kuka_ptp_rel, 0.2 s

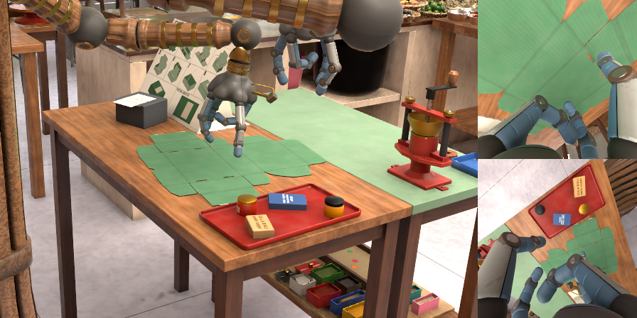R joints 58 81 -85 115 84 -98 -34, 617 -277 295, 0 0 -100, 0 100 0, 85, tips 0 -45 179, -26 0 113, 0 60 179, -60 0 179. L joints 18 55 -76 79 59 -104 122, 664 20 71, -19 8 -98, -40 -92 0, 195, tips 0 110 179, -26 0 114, 0 -110 179, -32 0 179. Torso joints 414. Base. Camera -630 -1225 724, 69 63 -37, 68 -73 4

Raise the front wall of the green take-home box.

R: PTP_REL {A1 -0.01, A2 0.08, A3 0.11, A4 0.00, A5 0.12, A6 -0.06, A7 0.01}
R: GRIP(85.0)
L: PTP_REL {A1 0.28, A2 0.21, A3 -0.37, A4 0.18, A5 0.39, A6 0.00, A7 0.40}
SET_torso({t1 -1.2})
